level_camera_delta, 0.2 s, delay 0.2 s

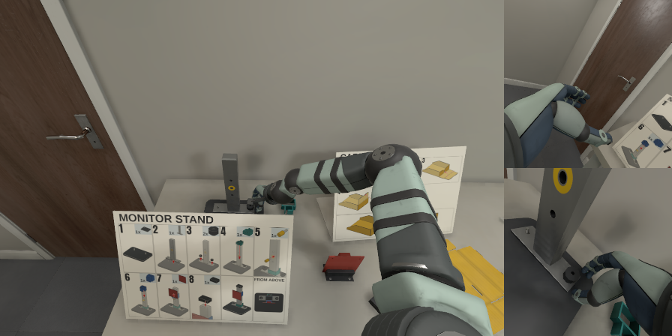R 17 656 522, -26 97 -4, -14 0 99, 32, tips 13 17 104, 20 62 105, 5 62 105, -8 34 55. L -369 557 -18, 22 11 97, 97 5 -23, 71, tips 13 3 104, 18 -81 105, 4 -82 105, -10 -82 103. Base. Head -28 42. Camera 696, 0 67 74, 100 0 0

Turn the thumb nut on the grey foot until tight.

R494500500500500500499t500500500i500499500m500500500r500500499 L499500500500500500501t500500500i500500500m499499500r500500500
